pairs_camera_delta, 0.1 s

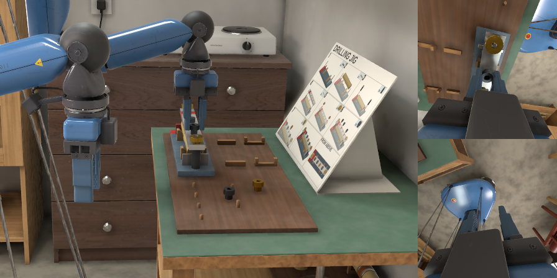R -192 77 1053, -4 95 31, -3 31 -95, 46. L -34 -35 1539, -4 95 31, -99 1 -13, 23. Base. Camera 1295, 4 -95 -31

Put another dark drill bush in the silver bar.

L: position x=+0 y=+9 z=+4 rotation rx=+0.0 ry=+0.0 rz=-0.1 grip=-23 | base forward=+0 left=+0 turn_left=+0.0
